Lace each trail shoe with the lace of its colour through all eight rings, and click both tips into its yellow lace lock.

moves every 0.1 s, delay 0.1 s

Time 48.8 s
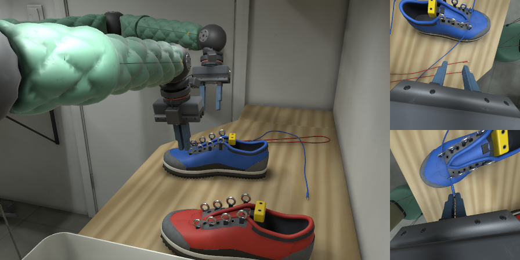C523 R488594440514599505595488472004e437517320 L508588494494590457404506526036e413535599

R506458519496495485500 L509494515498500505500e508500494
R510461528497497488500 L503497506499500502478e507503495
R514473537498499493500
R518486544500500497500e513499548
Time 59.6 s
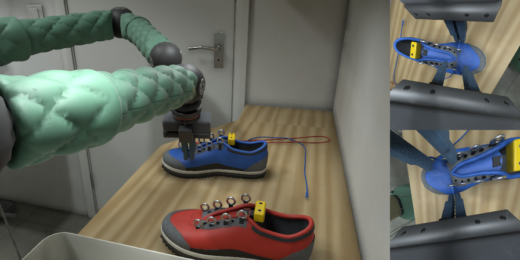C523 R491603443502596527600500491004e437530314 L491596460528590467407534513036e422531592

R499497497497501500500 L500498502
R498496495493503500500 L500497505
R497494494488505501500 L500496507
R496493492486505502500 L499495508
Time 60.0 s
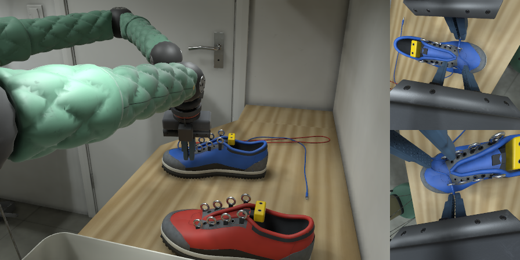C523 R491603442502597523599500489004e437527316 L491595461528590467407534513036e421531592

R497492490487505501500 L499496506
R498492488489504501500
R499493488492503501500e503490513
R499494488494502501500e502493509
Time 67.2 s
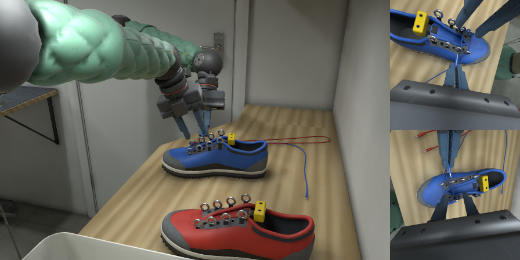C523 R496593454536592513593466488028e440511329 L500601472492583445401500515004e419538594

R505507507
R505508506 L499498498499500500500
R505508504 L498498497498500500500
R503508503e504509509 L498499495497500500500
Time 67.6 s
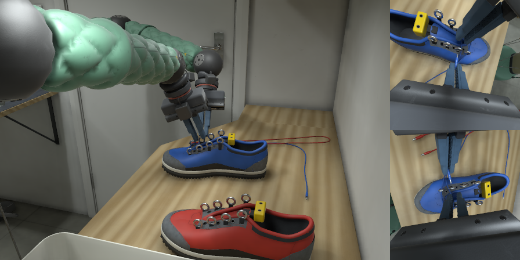C523 R498596457536593512593466488010e441514332 L500601472492583444401500515004e419538594

R502508501e504509509 L498499493497500500500
R500506500e503508506 L498498492
R498503500 L498498491
R497500500 L498498490
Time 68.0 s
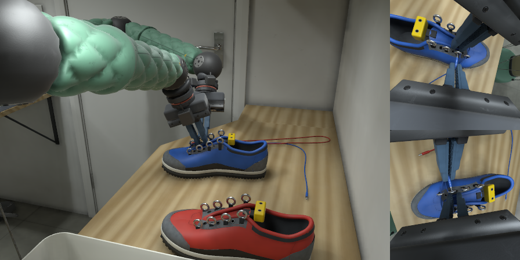C523 R499600458536593512593466488010e442515334 L500601469491581442401500515004e420539594

L498498491
R498499500 L498498492
L498499493
L499499496
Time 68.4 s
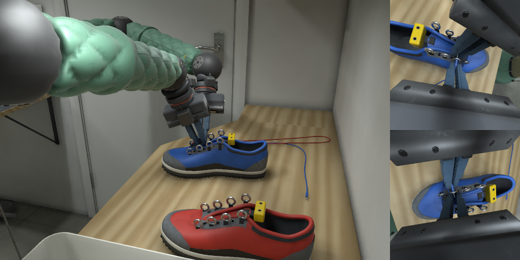C523 R499600458536592513593466488010e442516335 L500601465491581442401500515004e421539592

L499498498
R499498499500501500490
hold
hold
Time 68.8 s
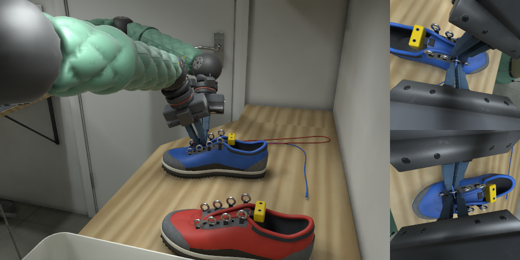C523 R499600458536593512593466487010e442516335 L499601465491581442401500515004e422539592

hold
hold
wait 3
L499499499500500500510
hold
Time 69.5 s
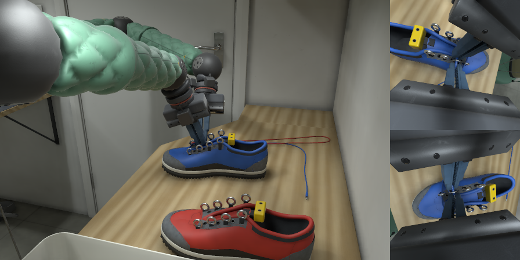C523 R499600458536593512593466487004e442516335 L499601465491581442401500515004e422539592

hold
hold
hold
R499499498499500500500 L498496501
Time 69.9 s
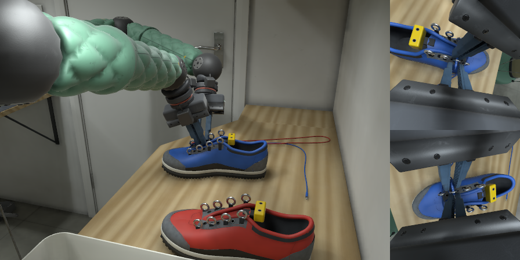C523 R499600458536593512593466487004e442516335 L500601465491581442401500515014e422539592

R498498496498501500500 L498495504500500500522
R498497494495502501500 L498492509
R497496493492503501500 L498491513
R497496493491503501500 L498490514
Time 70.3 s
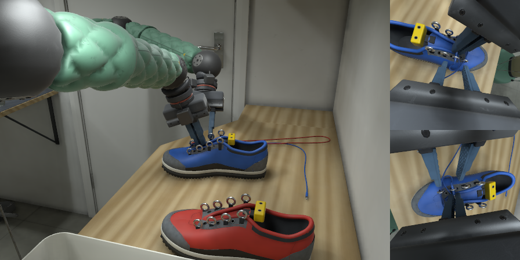C523 R499600456535593506593466487004e442514336 L499599468491581442401500515036e420539593

R497496493492502501500 L497490513e497498504
R498497495495502500500 L498492510e497497501
R499498497498501500500 L499494506
R499499498
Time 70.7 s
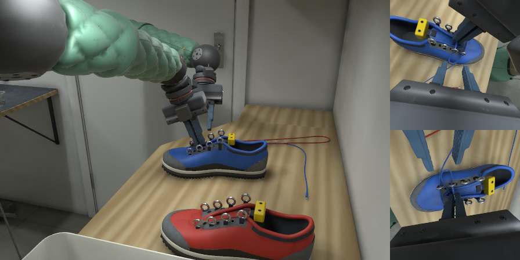C523 R498599454534594496593465487004e443510340 L499596473491581441401500515036e417537596

hold
L498498499
hold
hold
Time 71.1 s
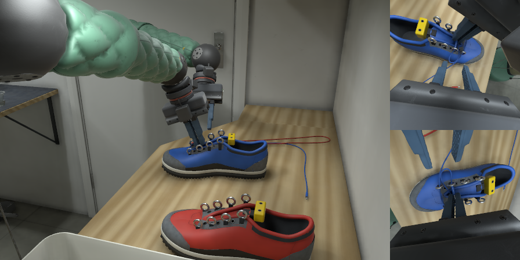C523 R498599454534594496593466487004e443510340 L499596474491581442401500515036e416537596

hold
R499498500
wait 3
R498497499
R498495498
R498493497502500500500
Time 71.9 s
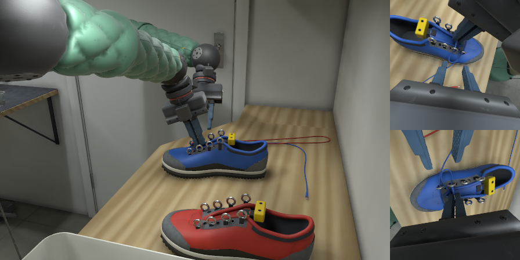C523 R498599454534594496593466487004e443510341 L499596474491581442401500515036e416537596

R498492497503499499500
R498490496
R497490495500500500500
R496492493497501501500
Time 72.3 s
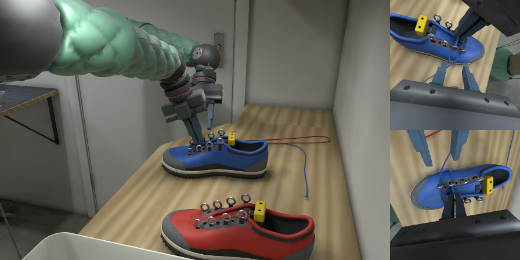C523 R498596453535594498593465487004e442509338 L499596474491581442401500515036e416537596

R497493492495502501500
R497495493495502500500
R498497495495502500500
R498498497
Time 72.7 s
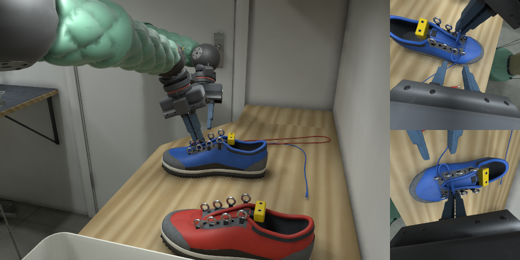C523 R497594450534594492593466487004e441506338 L499596474491581442401500515036e416537596

R499498498
Re502503505
hold
hold
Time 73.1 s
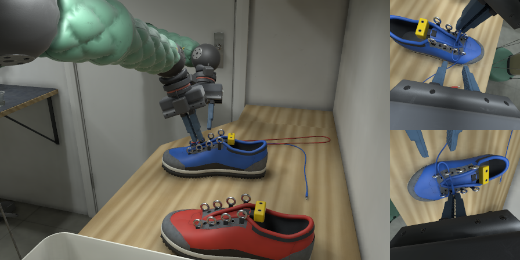C523 R497594450533594489593466487004e441505340 L499596474491581442401500515036e416537596

R497497500504498503500 L500493499503499496478
R496494500509497506500 L500486497507498492500
R497492499514495509500 L500478490512497488500
R499492500518493512500 L500474484516497484500
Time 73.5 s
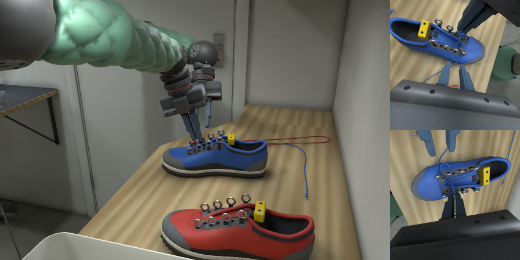C523 R496593450529596496595470487004e441507335 L499594473497584445401505513014e416535596

R504492500521492515500 L500472480518497481500
R508493501522491516500 L500475480517496482500
R509494502521492515500e500549484 L501482481513497486500
R508494501518493514500e500543491 L501491484508498491500
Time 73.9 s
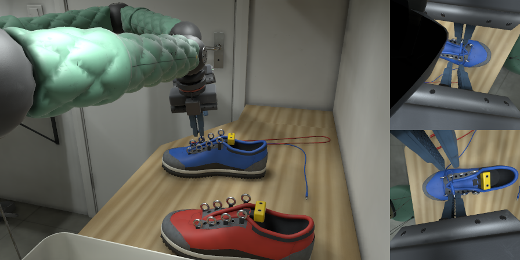C523 R498590450508596527600494494004e439523322 L499583466522592468405527512014e421526591

R505495502512495510500 L500499490504499496500
R502497501507497505500 L499502494e510498490
R499497500503499502500 L499500497
hold
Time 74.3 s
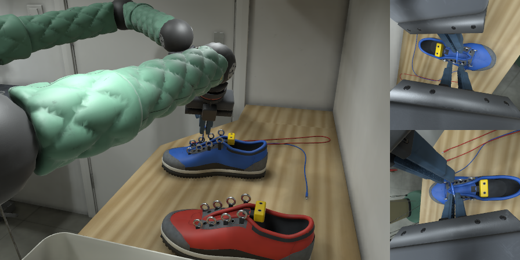C523 R501589451491589545600509502004e439535318 L500582461530592475407534513014e426522587

hold
hold
L500502497
L501506495
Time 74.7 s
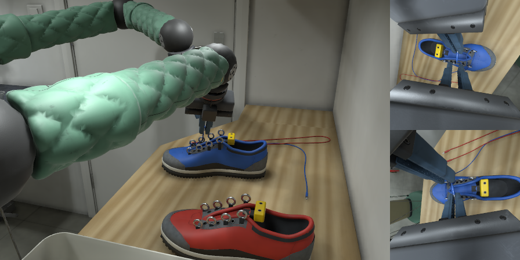C523 R501588451490588546599510502004e439536318 L500582460530592475407534513014e426522586

L501509493500499500500
L501510493
R499498499 L501507495
L500502498
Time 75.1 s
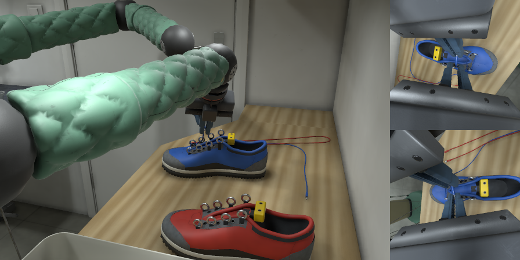C523 R501588451490588546599510502004e439536318 L501586458531592475407534512014e428523584

L499499499
L498498499500500499486
hold
L499499499500500500500
